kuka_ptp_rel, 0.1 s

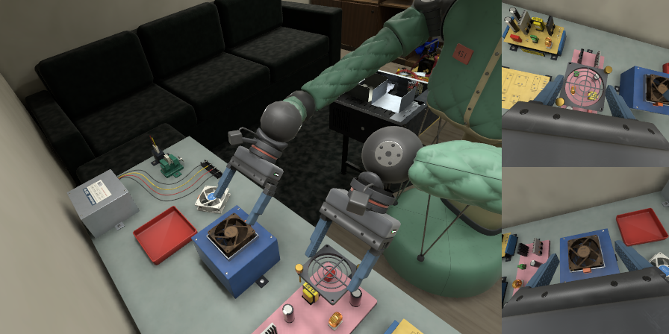R joints 63 9 -52 92 -154 80 37, 939 147 166, 72 28 -63, 36 -93 0, 105. L joints 100 61 -97 114 -125 79 77, 831 371 181, 62 23 -75, 34 -94 0, 79. Torso joints 545. Camera 991 620 670, -16 -74 -65, -93 34 -15

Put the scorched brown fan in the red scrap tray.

R: PTP_REL {A1 0.69, A2 0.00, A3 -1.16, A4 -0.86, A5 0.31, A6 -0.74, A7 1.12}
R: GRIP(102.0)
L: GRIP(68.6)
